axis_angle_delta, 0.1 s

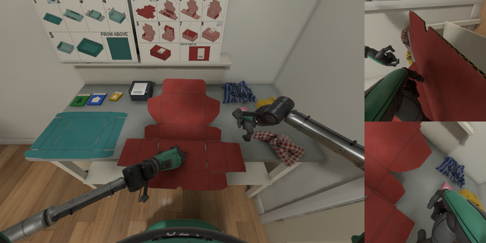R 462 -251 882, -15 0 -99, 99 0 -15, 30, tips 16 16 107, 16 78 108, 6 44 75, -10 40 66, -21 39 59. L 410 39 813, 83 -1 -56, 2 100 0, 66, tips 15 9 123, 16 -100 125, 6 -44 75, -10 -41 66, -21 -39 59. Base. Head 0 45. Camera 107 0 1362, 66 0 -75, 0 -100 0

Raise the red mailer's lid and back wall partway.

right position: 0.1 0.0 -0.1; rotation: -0.02 1.00 -0.05 0.1; thumb: 0.0 0.0 0.0; middle: 0.0 0.0 0.0; ring: 0.0 0.0 0.0; little: 0.0 0.0 0.0
left position: 1.5 0.4 -0.5; rotation: 0.84 0.46 0.30 1.2; gripper: 5.0; thumb: 0.3 0.0 0.0; index: 0.4 0.9 0.2; middle: 0.0 0.1 0.0; ring: 0.0 0.0 0.0; little: 0.0 0.1 0.0
base: -1.3 0.0 0.1
